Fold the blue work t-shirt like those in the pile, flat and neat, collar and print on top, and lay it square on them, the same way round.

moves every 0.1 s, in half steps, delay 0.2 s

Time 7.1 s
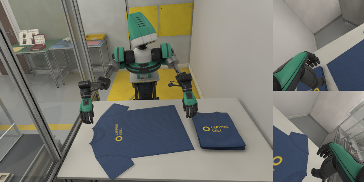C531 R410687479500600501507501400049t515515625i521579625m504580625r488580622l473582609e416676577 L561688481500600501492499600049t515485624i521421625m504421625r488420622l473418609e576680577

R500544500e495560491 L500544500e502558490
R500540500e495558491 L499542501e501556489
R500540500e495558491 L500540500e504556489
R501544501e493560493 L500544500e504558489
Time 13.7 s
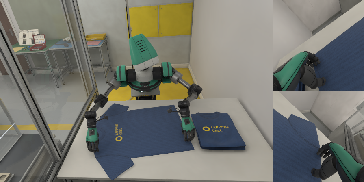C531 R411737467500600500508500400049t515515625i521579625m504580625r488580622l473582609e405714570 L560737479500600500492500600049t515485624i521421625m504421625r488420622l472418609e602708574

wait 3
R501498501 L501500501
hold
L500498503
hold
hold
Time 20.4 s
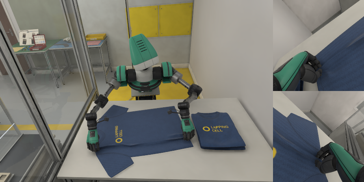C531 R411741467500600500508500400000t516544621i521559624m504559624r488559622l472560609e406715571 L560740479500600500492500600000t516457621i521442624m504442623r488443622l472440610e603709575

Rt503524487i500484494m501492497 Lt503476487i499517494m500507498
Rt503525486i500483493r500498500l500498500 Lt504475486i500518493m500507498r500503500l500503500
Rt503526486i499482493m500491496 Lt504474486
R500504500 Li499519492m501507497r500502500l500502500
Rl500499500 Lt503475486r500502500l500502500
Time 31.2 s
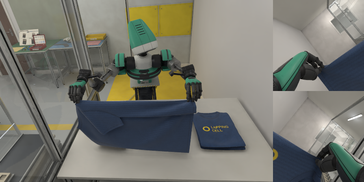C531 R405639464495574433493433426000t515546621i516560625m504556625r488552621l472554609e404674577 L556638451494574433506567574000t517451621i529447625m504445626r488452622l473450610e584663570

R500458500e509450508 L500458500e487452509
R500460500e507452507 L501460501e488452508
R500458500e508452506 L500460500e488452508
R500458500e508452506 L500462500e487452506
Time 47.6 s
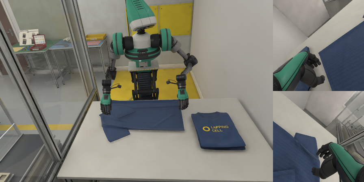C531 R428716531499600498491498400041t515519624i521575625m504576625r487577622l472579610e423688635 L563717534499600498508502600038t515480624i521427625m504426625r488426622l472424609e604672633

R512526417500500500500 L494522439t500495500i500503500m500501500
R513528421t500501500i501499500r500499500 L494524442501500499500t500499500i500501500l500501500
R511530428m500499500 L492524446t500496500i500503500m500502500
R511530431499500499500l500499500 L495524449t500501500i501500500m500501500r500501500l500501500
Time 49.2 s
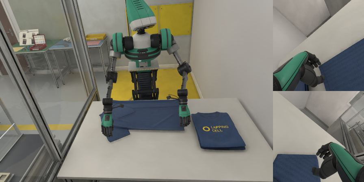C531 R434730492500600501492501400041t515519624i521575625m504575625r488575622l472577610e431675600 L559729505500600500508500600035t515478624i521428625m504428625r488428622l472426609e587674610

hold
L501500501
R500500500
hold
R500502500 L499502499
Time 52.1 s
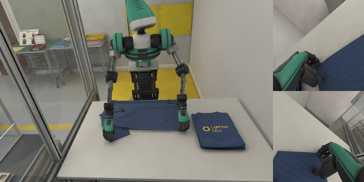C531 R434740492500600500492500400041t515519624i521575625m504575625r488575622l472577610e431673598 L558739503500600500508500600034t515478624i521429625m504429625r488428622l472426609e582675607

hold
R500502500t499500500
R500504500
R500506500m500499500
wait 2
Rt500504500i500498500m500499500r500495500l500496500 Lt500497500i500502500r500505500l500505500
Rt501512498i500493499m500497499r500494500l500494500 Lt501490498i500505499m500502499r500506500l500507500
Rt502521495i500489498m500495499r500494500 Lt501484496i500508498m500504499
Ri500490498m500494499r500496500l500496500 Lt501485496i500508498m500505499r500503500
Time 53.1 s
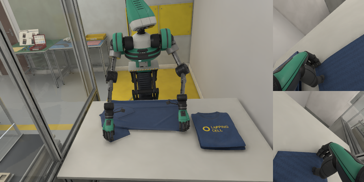C531 R434740492500600500492500400035t515523624i520572625m504573625r488571622l472574610e431673598 L558739503500600500508500600030t515475624i521431625m504429625r488432622l472430609e582675607

Rt501513497i500492499m500495500r500496500l500496500 Lt501485496i499508498m500505499r500502500l500502500
Rt500502500i500497500r500496500l500495500 Lt501492498r500503500l500502500
Rm500498500r500496500l500496500 Lt501493498i500505499m500504500r500503500l500503500
Rt499496502m500498501r500496500l501496500 Lt500498500i500503500r500503500l500503500
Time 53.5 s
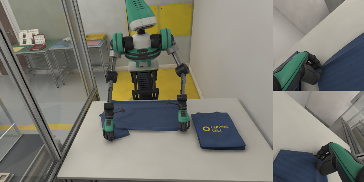C531 R434741492500600500492500400009t517540620i520562624m504566624r488566622l472568610e431673598 L558739503500600500508500600005t516458620i520440623m504436623r488436622l472434609e582675607

Lt500497500i500504500r500503500l500503500
Ri500500501r500498500l500497500 Lt500499500i500503500m500501501r500503500l500503500
Rt500505499i500497500m500497500r500498500 Lt500495499i500505499m500503500r500503500l501503500
Rt500506498i500496499r500498500l500498500 Lt500497499i500504499r500503500l501503500
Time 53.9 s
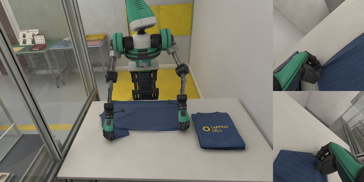C531 R434741492500600500492500400011t516537622i520562624m504564624r488562622l473564610e431673598 L558739503500600500508500600003t516457620i521441624m504438623r488439622l472437609e582675607

Rt501513496i500492498m500495499r500498500l500498500 Lt500494498i500506499m500503500
Rt501511496i500493498m500496499r500498500 Lr500502500l500502500
Rt502517492i500490496m500494498r500498500l500498500 Lt501486495i500510497m500504499
Rt502516493i500489497r500498500l500498500 Lm500504499r500502500l500502500
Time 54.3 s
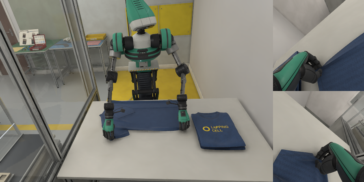C531 R434741492500600500492500400001t516543621i521558624m504560624r488560622l472561610e431673598 L558739503500600500508500600001t516458621i521442624m504441624r488442622l473440609e582675607

Rt503521489i499486495m500494498r500498500 Lt502482491i499513495m500505498l500502500
Rt503522489i499485495r500498500l500498500 Lt502482492m500505498r500502500l500502500
Rt503524487i499483493m500494498r500498500l500497500 Lt502478489i499516494m500506498
Ri499482493r500498500 Lt503477488i499517493r500502500l500501500
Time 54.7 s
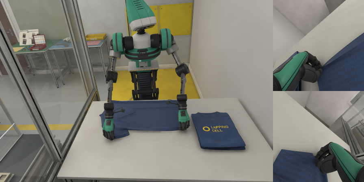C531 R434741492500600500492500400000t516544621i521558624m504556623r488557622l472559610e431673598 L558739503500600500508500600000t516456621i521442625m504443624r488445622l473443609e582675607

Rt504525487r500498500 Lt503475486i499519492m501508497l500501500
Rt504525486i499481492m501495498r500498500l500499500 Lt503474486i499520492l500502500
Rt504526486i500480492m501494498r500498500l500498500 Lr500501500
Lt503473485m500508497
Lt502472485r500502500l500501500
Rm501494498r500499500 Li497521491
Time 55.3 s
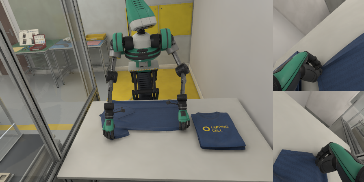C531 R434741492500600500492500400000t515545621i519559625m504554623r488553622l472555610e431673598 L558739503500600500508500600000t518456622i523442625m505444624r488447622l472445609e582675607

Rt505527485 Lm500509496l500501500
hold
Ri501479492m500493497l500499500 Lt505472484
Li503522491
Rr500499500
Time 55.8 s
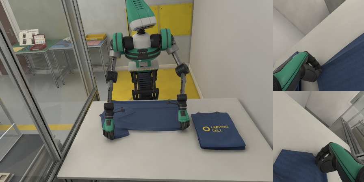C531 R434741492500600500492500400000t515545621i519559625m505554624r488553622l472555610e431673598 L558739503500600500508500600000t514456622i516442625m504445624r488448622l472446609e582675607

Rt505528484i501479491m501493497l501499500 Ll500501500
Rr500499500 Lt502471484r500501500
Lm501508496
hold
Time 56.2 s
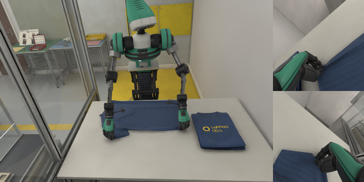C531 R434740492500600500492500400000t515544622i519558625m504554624r488552622l473553610e431673598 L558739503500600500508500600000t519456622i525443626m504446624r488449622l472447609e582675607

R500494500 L499502501
R500482500500500500500 L499496501500500500500
R500468500 L501490501
R499458501497500500500 L503484503497500500500
R498452504496500501500 L501480504
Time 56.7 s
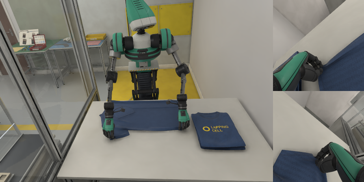C531 R434738492500600500492500400000t515544622i519558625m505554624r488551622l473553610e430674599 L558738503500600500508500600000t519456622i525442626m504446624r488449622l472447609e583675608

R500450506 L501478504496500501500
R501450507497500500500 L500478503
R499448508496500498500 L501480504497502500500
R500448516494500500500 L501478507494502500500
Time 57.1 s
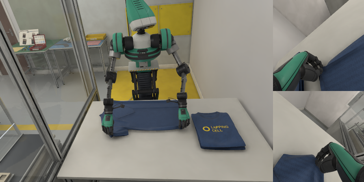C531 R434729493499600498492498400000t515544622i519558625m505554624r488551622l473553610e428676602 L559734504499600497508503600000t519456622i525442626m504446624r488449622l472447609e585675610

R503446524496500501500 L502476511494500500500
R504444534496500501500 L502476514494500500500
R502444541 L503478516496500501500
R502450544497500500500i501478491 L502480517494500502500
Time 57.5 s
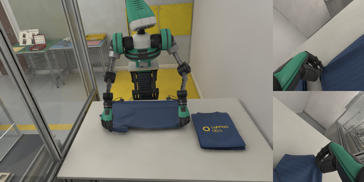C531 R435718496499600494492494401000t515544622i519558625m505554624r488551622l473553610e424678607 L559730505500600494508506599000t519456622i525442626m504446624r488449622l472447609e588676613

R503456546494500500500 L502482520493500501500
R504462547494500500500 L502484520493500501500
R504468547494500500500t505529484r500499500 L502486520494500500500
R503472548496500501500 L503490521494500500500
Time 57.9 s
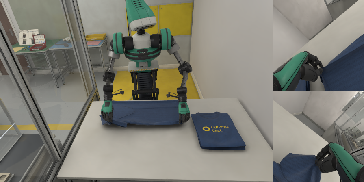C531 R435708505499599490492490401000t515544622i517558626m505553624r488551622l473553610e421682615 L559726509499599489508511599000t519456622i525442626m504446624r488449622l472447609e591677618

R504476550494500502500l500499500 L502490520493500501500
R504478550493500501500m500492497 L502492520493500501500
R503482548494500500500 L501492523494500500500
R503486548494500500500t505529484 L500494521494500500500
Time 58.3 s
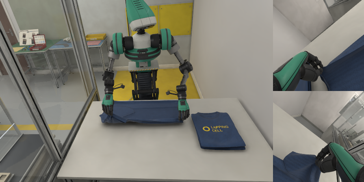C531 R436702515498599485492485401000t515545622i517558626m505554624r488551622l473553610e418684625 L560724513498599485508515599000t519456622i525442626m504446624r488449622l472447609e594677624

R503488546i503477490r500499500 L500494518494500500500
R502492541497500500500m501492496 L502496517496500501500
R502494536497500500500l500499500 L502498517496500501500
R503496524
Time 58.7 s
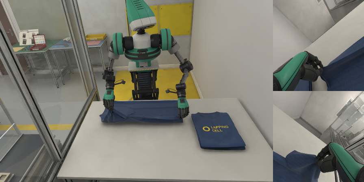C531 R437699523498598482492482402000t515545622i517558626m504553624r488550622l473552610e417685632 L560723516498598481508519598000t519456622i525442626m504446624r488449622l472447609e595678628

hold
L500498500
hold
L500500500
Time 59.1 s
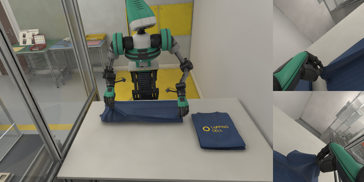C531 R437698528498598480491480402000t515545622i518558626m504553624r488550622l473551610e416686637 L560722518498598479507521597000t519456622i526442626m504446624r488449622l472447609e596678630

hold
hold
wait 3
R500500503499500501500
R498498513 L500498506497500500500
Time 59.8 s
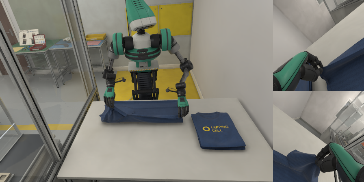C531 R437698528498598480492480402000t515545622i518558626m504553624r488550622l473551610e416686637 L560722518498598479508521598000t519456622i526442626m504446624r488449622l472447609e596678630

R496498522 L502496511
R494498532497500500500 L502496517494500500500
R493498538 L503496519494500500500
R493498541497500500500 L503496521493500501500
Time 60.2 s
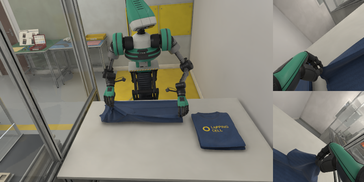C531 R437698532498598479492479403000t515545622i518558626m504553624r488550622l473551610e415686641 L560722520498597477508523597000t519456622i526442626m504446624r488449622l472447609e597678633

R493498541497500500500 L503496521493502501500e514494525
R494500545496500501500 L503500521492502499500e511494528
R494500545496500501500 L503500521492500499500e507498529
R497502545496500501500 L504500523492500499500
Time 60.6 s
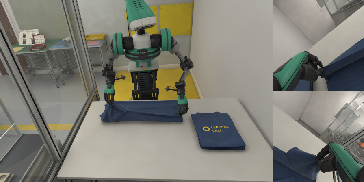C531 R435698539498597477492477403000t515545622i518558626m504553624r488550622l473551610e414685648 L561721524497596473508527596000t519456622i526442626m504446624r488449622l472447609e599677637

R497504545496500501500 L503502524493500501500
R500508545496500501500 L501504523491500502500
R500514543494500500500 L503508521490500501500
R500522540 L503510521490500501500
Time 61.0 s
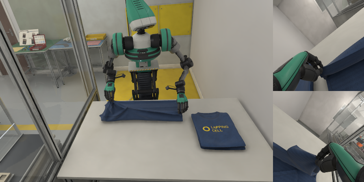C531 R435698548497596473492473404000t515545622i518558626m504553624r488550622l473551610e414684660 L561721528497594467508533594000t519456622i526442626m504446624r488449622l472447609e600677643

R500528540496500501500 L502512520492500499500
R501532537496500501500 L500514518493500501500
R502534536 L502514517493500501500
R502534530497500500500 L502514517493500501500
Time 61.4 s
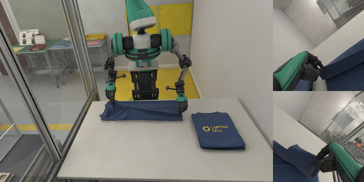C531 R435704558497595470492470405000t515545622i518558626m504554624r488550622l473551610e417679676 L562724532496592460507540591000t519455622i526442626m504446624r488449622l472447609e598679652

R503532527494500500500 L500512516492500499500
R503530524 L501512513
R502526520 L501510510494500500500
R501516510 L501506504
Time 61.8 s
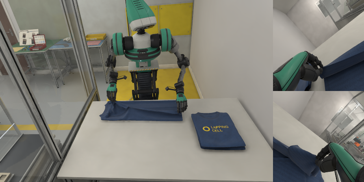C531 R436710563497594467493467406000t515545622i518558626m504554624r488550622l473551610e420676685 L562726535496590456507544589000t519455622i526442626m504446624r488449622l472447609e595680657

hold
R500500500
hold
hold
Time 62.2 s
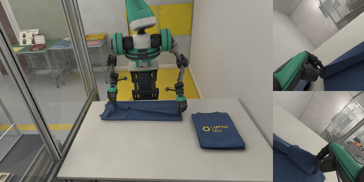C531 R436712565497594467493467406000t515545622i518558626m504554624r488550622l473551610e421675686 L562727536496589454507546589000t519455622i526442626m504446624r488449622l472447609e593680658

hold
L499498501
hold
L500498500
hold
R500498500499500501500
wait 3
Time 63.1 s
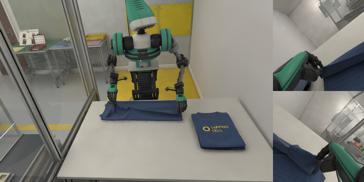C531 R436712565497594467493467406000t515545622i518558626m504554624r488550622l473551610e421675686 L562727536496589454507546589000t519455622i526442626m504446624r488449622l472447609e594680658

hold
R501490489e490506485 L499496496503500500500
R500480476501500499500 L498492489
R501472462 L498490483504500499500
R501468456503500500500 L498490480504500499500
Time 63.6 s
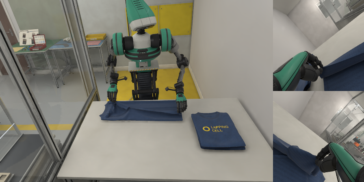C531 R436710563497594467493467406000t515545622i518558626m504554624r488550622l473551610e420676684 L562726535496589456507545589000t519455622i526442626m504446624r488449622l472447609e594680657

R500468452503500500500 L500490479506500500500
R499470448503500500500 L499488477506500500500
R501478443503500500500 L500488476506500500500
R499484439503500500500 L497492476507500499500
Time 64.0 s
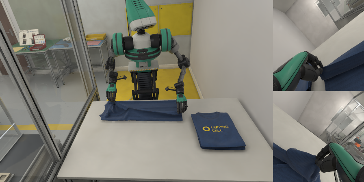C531 R436705554497595468492468405000t515545622i518558626m504553624r488550622l473551610e417680675 L562724532496591459507542591000t519455622i526442626m504446624r488449622l472447609e596680653

R498492438504500499500 L497494473507500499500
R498496438 L497496473506500500500
R498500438504500499500 L499498474506500500500
R498502440 L499500477507500499500
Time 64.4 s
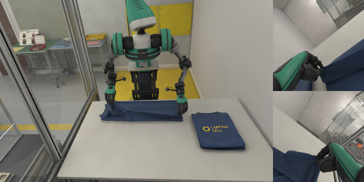C531 R436702542497596471492471405000t515545622i518558626m504553624r488550622l473551610e416685659 L561723527497593463508537593000t519455622i526442626m504446624r488449622l472447609e597679646

R498504443503500500500 L499500477
R497506449503500500500 L500500479504500499500
R497508454503500500500 L498502483506500500500
R497508463 L498502486
